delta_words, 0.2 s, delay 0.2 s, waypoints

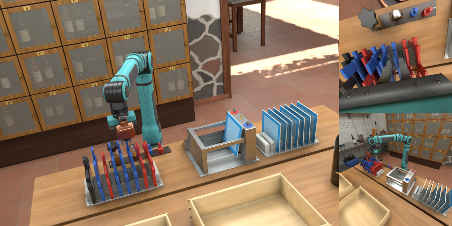R -270 744 1215, 0 100 0, 96 0 28, 20. Base. Camera 1829, -5 46 88, 99 12 0

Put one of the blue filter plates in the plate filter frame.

R down 12 tipaway 0 B500501500
